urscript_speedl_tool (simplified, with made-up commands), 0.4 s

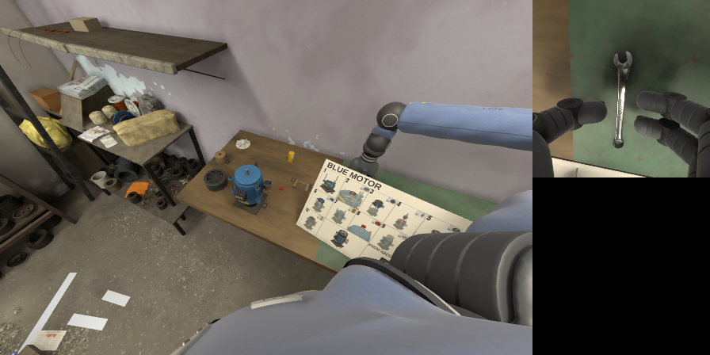R 406 680 533, 0 100 1, 91 0 -41, 30, tips 0 -27 158, 15 25 160, -15 25 160. Base. Head -20 49. Camera 709, 0 76 65, 100 1 0

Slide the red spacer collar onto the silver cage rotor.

speedl(in_tool([-0.001, -0.147, -0.069, 0.01, 0.00, 0.09]), a=5)
rq_move(200)
set_thumb([0.000, 0.000, 0.000])
set_index([0.000, 0.000, 0.000])
set_middle([0.000, 0.000, 0.000])
set_base([0.000, 0.000, 0.002])
set_head([0.00, 0.00])
